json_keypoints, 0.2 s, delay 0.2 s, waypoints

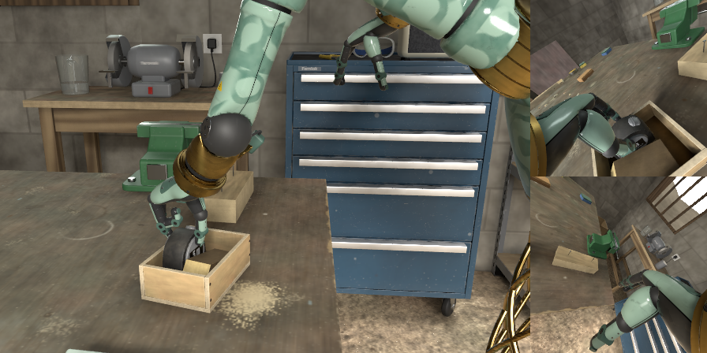R 413 20 250, 0 0 -100, 100 0 0, 81, tips 13 -10 103, 18 89 104, 3 90 105. L 408 390 66, 14 -23 -96, -87 -50 0, 21, tips 12 -14 104, 12 -58 105, 5 -38 53. Camera -152 709 352, 73 -61 -30, -64 -77 0
{"right": {"points": [413.1, 20.8, 369.5, 362.6, 20.5, 249.6, 463.2, 20.5, 249.4], "thumb": [12.6, -10.3, 103.3], "index": [17.8, 89.0, 104.3], "middle": [3.4, 89.6, 105.3]}, "left": {"points": [391.6, 417.7, 182.1, 390.2, 380.2, 66.3, 425.5, 400.7, 66.5], "thumb": [12.0, -14.4, 104.4], "index": [12.3, -57.9, 105.1], "middle": [5.4, -37.6, 53.3]}}

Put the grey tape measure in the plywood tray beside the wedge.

{"right": {"points": [412.7, 20.4, 369.8, 362.3, 20.3, 249.8, 462.9, 20.3, 249.8]}, "left": {"points": [392.4, 418.4, 195.5, 388.1, 379.0, 79.7, 430.1, 403.9, 79.9], "thumb": [12.0, -7.4, 104.4], "index": [12.3, -66.9, 105.1], "middle": [5.4, -36.6, 55.3]}}
